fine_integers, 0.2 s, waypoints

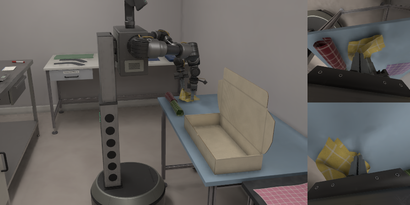R 510 70 30, -5 2 -100, -25 -97 0, 2. L 471 175 83, 6 -35 -93, 92 -35 19, 2. Base. Camera -221 -1989 776, 20 92 -34, 98 -21 -1
50995,6999,3011,-31066,3888,823,189,47110,17472,8278,23270,15582,-2197,166,0,0,0

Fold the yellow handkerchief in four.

50737,6102,5292,-30942,4421,941,0,47008,17278,9775,23245,16329,-1944,0,17,0,-4
